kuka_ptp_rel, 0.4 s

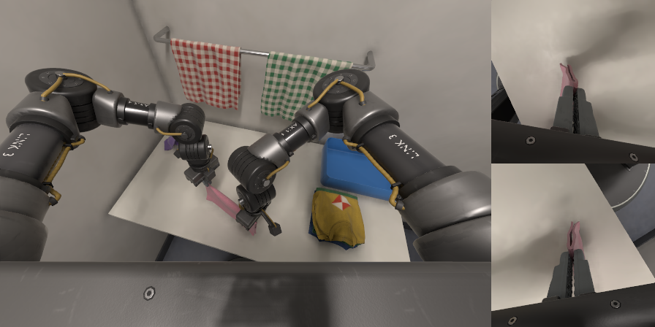R joints 85 -5 -114 121 -72 -16 164, 305 -25 152, -1 0 -100, -77 64 1, 5. L joints 86 20 -111 109 -70 -11 48, 444 144 153, 0 0 -100, 77 -64 0, 4. Torso joints 854. Base. Head 0 56. Camera 122 0 758, 56 0 -83, 0 -100 0

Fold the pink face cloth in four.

R: GRIP(6.7)
L: GRIP(0.9)
